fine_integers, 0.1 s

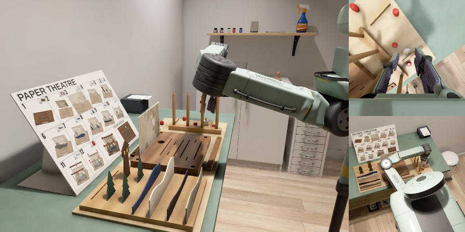R 625 -280 910, 16 -12 -98, -64 -77 -1, 38. Base. Camera 466 799 1229, 26 -92 -31, -96 -27 0
62450,-28017,91015,28810,-10486,2965,3799,0,0,0

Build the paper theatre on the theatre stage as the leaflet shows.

62447,-28013,90624,28774,-10472,2997,3800,2,-1,1
